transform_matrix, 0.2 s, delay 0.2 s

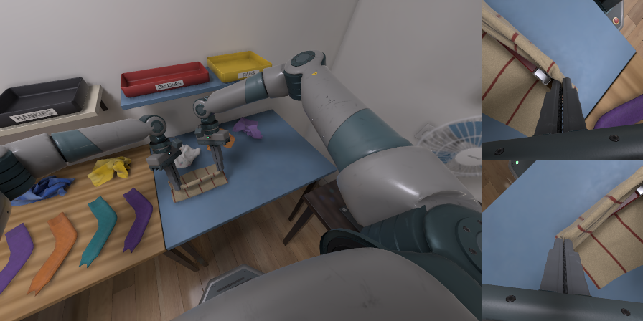R 569 -115 91, -37 -1 -93, 65 71 -26, 2. L 553 74 74, -39 -1 -92, -76 57 32, 3. Base. Head -23 49. Camera 129 -30 650, 60 -25 -76, -38 -92 0
right matrix: -0.662 0.652 -0.371 0.569 0.703 0.711 -0.006 -0.115 0.260 -0.265 -0.929 0.091; gripper: 0.002
left matrix: -0.526 -0.755 -0.391 0.553 -0.819 0.573 -0.006 0.074 0.229 0.317 -0.920 0.074; gripper: 0.003
base: 0.000 0.000 0.000
head: -0.395 0.858

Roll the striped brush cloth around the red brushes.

right matrix: -0.624 0.613 -0.485 0.588 0.705 0.710 -0.010 -0.114 0.338 -0.348 -0.874 0.070; gripper: 0.000
left matrix: -0.495 -0.713 -0.496 0.564 -0.820 0.572 -0.005 0.076 0.287 0.405 -0.868 0.065; gripper: 0.005
